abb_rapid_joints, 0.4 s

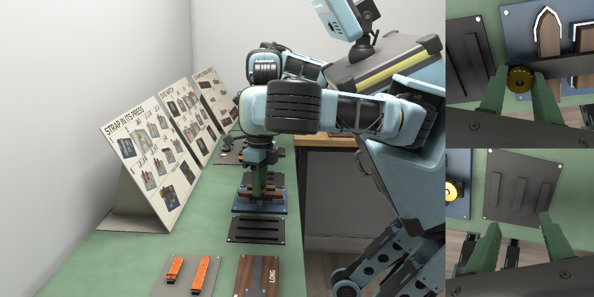R joints 135 29 -95 122 104 -85 70, 379 -81 132, 0 0 -100, 38 -93 0, 46. L joints 135 40 -109 127 96 -76 61, 390 150 66, 0 0 -100, -40 -92 0, 28. Torso joints 394. Base. Camera 379 1186 500, 10 -95 -30, -100 -10 -2
T_ROB_R: MoveAbsJ [134.6,29.1,-95.3,122.3,104.0,-84.9,69.5], vmax, fine, tool0;
T_ROB_R: g_MoveTo 46.0;
T_ROB_L: MoveAbsJ [134.8,40.2,-109.2,127.1,95.8,-75.7,60.5], vmax, fine, tool0;
T_ROB_L: g_MoveTo 28.4;
Set_torso [394.4];
Set_base [0.0,0.0,0.0];

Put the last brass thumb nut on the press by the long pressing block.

T_ROB_R: MoveAbsJ [134.6,29.1,-95.3,122.2,104.0,-85.0,69.6], vmax, fine, tool0;
T_ROB_L: MoveAbsJ [134.6,40.4,-109.2,127.3,95.5,-75.7,59.9], vmax, fine, tool0;
T_ROB_L: g_MoveTo 38.4;
Set_base [-0.1,0.1,0.0];
